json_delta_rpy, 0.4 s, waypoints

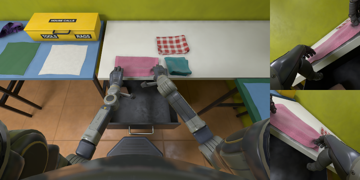R 533 -128 797, 31 1 -95, 95 2 31, 75, tips 15 2 124, 21 92 125, 4 92 125, -13 92 122, -27 90 109. L 540 86 786, 61 -4 -79, -79 4 -61, 74, tips 15 -3 124, 21 -91 125, 4 -92 126, -13 -92 122, -27 -90 109. Base. Head 0 62. Camera 97 -1 1445, 47 0 -88, 0 -100 0

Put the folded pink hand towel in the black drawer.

{"right": {"position": {"x": 9.8, "y": 4.2, "z": -20.6}, "rotation": {"roll": 0.6, "pitch": -22.7, "yaw": 1.4}, "thumb": {"thumb_x": 0.1, "thumb_y": 0.1, "thumb_z": 0.0}, "index": {"index_x": 0.1, "index_y": 0.3, "index_z": 0.1}, "middle": {"middle_x": 0.0, "middle_y": 0.3, "middle_z": 0.0}, "ring": {"ring_x": 0.0, "ring_y": 0.2, "ring_z": 0.0}, "little": {"little_x": -0.3, "little_y": 2.6, "little_z": -0.7}}, "left": {"position": {"x": 7.5, "y": 0.1, "z": -8.4}, "rotation": {"roll": -0.2, "pitch": -5.8, "yaw": 0.3}, "thumb": {"thumb_x": 0.1, "thumb_y": -0.4, "thumb_z": 0.0}, "index": {"index_x": 0.0, "index_y": -0.2, "index_z": 0.0}, "middle": {"middle_x": 0.1, "middle_y": -0.5, "middle_z": -0.1}, "ring": {"ring_x": 0.0, "ring_y": -0.2, "ring_z": 0.0}, "little": {"little_x": -0.5, "little_y": -3.2, "little_z": -1.0}}, "base": {"forward": 0.2, "left": 0.0, "turn_left": 0.0}, "head": {"pan": 0.0, "tilt": -0.1}}
